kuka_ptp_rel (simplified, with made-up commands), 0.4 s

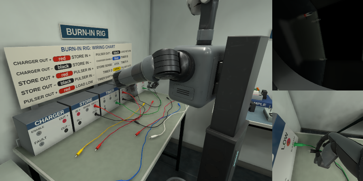R joints 64 67 -75 75 -102 69 -51, 626 -308 59, 28 43 -86, -12 -87 -48, 0, tips 17 34 108, 25 55 109, 6 45 63, -14 43 56. L joints 67 16 -68 45 -90 60 -10, 641 -121 43, 48 -70 -53, 54 -25 80, 0, tips 14 -44 106, 25 -63 108, 6 -45 64, -14 -43 57. Torso joints 672. Base. Camera -244 677 495, 69 -64 -33, -68 -73 0

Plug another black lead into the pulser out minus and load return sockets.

R: PTP_REL {A1 0.14, A2 -0.14, A3 -0.03, A4 0.02, A5 -0.10, A6 0.17, A7 0.18}
L: PTP_REL {A1 8.46, A2 -11.39, A3 -4.26, A4 -18.44, A5 -1.71, A6 11.03, A7 -0.43}
L: GRIP(0.3)
